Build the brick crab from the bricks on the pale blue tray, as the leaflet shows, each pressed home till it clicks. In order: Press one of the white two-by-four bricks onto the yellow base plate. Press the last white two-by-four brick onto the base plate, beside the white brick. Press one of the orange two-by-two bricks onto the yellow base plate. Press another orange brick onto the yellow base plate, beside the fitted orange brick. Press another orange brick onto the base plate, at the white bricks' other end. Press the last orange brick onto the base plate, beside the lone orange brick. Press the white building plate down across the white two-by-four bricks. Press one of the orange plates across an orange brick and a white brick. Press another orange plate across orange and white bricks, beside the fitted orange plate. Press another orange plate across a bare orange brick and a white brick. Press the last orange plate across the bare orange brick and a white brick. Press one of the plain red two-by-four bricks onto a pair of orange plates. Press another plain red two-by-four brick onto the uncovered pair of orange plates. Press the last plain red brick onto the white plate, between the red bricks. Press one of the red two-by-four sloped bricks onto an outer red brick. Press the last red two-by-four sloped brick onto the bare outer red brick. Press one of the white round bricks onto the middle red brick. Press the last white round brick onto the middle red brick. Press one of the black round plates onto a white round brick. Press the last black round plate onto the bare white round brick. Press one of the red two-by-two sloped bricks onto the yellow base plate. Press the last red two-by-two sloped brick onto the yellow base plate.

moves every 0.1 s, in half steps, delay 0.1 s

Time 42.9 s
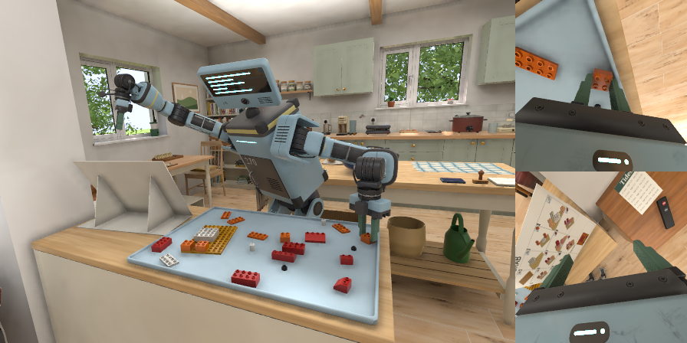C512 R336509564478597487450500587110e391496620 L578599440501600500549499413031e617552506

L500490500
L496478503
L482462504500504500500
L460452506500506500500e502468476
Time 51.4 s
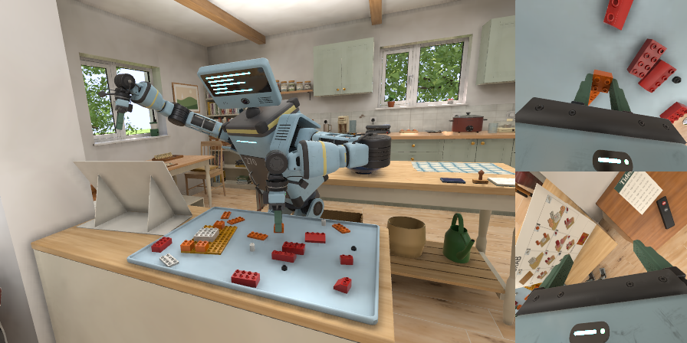C512 R336509564478597487450500587110e391496620 L508592452500600499486499401031e587533457

L394490545501504498500e381448443
L389496547e374458455
L389500551501504503500e369464469
L387500551501504503500e365470480
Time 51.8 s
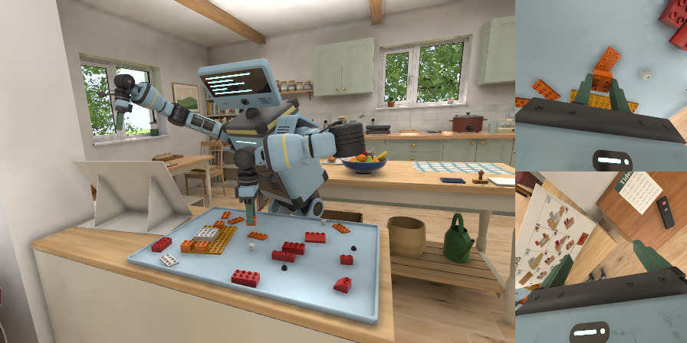C512 R335509564478597488450500587110e391496620 L485590462502600500484500401031e562522446

L388502549
L388502549502502501500
L391504546502504501500
L398508543e388498519
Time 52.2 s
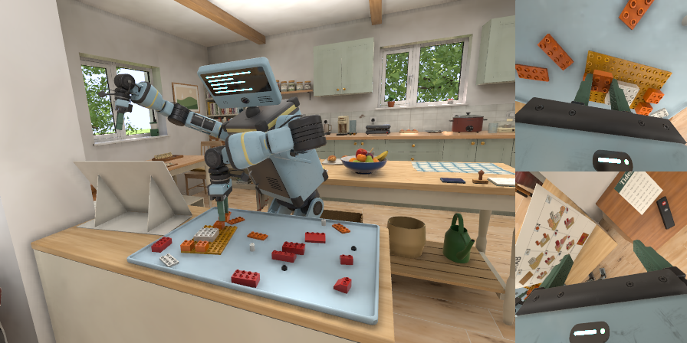C512 R335509564478597487450500587110e391496621 L460590473502600500482501402031e532516443

L420520534499502502500e414508520
L447530524499502502500e442516515
L472526510
L489516503
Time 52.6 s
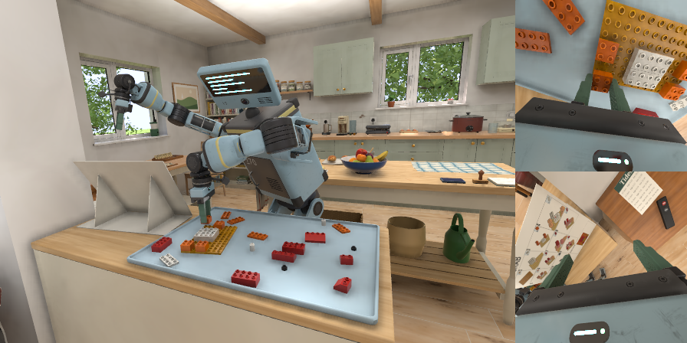C512 R335509564478597487450500587110e391496620 L445595480501600500480501402031e512517448

L498508499
hold
hold
hold
L504502500
